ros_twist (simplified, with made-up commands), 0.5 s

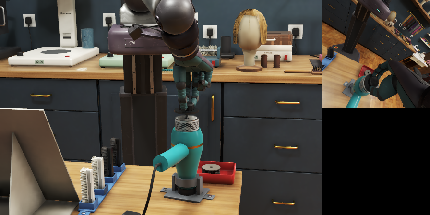R 580 95 227, 0 0 -100, -91 41 0, 26, tips 15 24 124, 24 66 125, 6 65 125, -10 43 56, -22 42 51. Base. Camera 1663 -15 497, -97 4 -25, 5 100 -2

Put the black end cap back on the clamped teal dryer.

twist: {linear: {x: 0.000, y: 0.000, z: -0.023}, angular: {x: 0.00, y: 0.00, z: 0.00}}
gripper: {position: 0.011}
thumb: {thumb_x: 0.000, thumb_y: 0.000, thumb_z: 0.000}
index: {index_x: 0.000, index_y: 0.000, index_z: 0.000}
middle: {middle_x: 0.000, middle_y: 0.000, middle_z: 0.000}
ring: {ring_x: 0.000, ring_y: 0.000, ring_z: 0.000}
little: {little_x: 0.000, little_y: 0.000, little_z: 0.000}
cmd_vel: {linear: {x: 0.000, y: 0.000}, angular: {z: 0.000}}
